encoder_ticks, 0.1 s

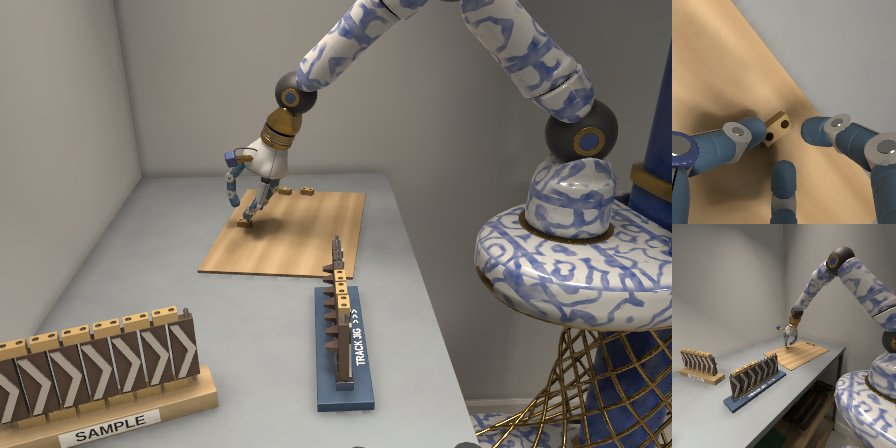R joints 20 36 -5 99 4 19 61, 598 -245 902, 39 -20 -90, 0 -98 21, 28, tips 0 -22 147, 19 11 147, -19 11 147. Torso joints 518. Base. Camera 678 843 1375, -21 -88 -43, -97 24 -1
2277,2458,1991,3174,2094,2269,2738,28,0,-22,147,19,11,147,-19,11,147,518,0,0,2048

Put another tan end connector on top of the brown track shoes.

2278,2490,1992,3155,2094,2253,2733,28,0,-21,147,19,11,147,-19,11,147,518,0,0,2048
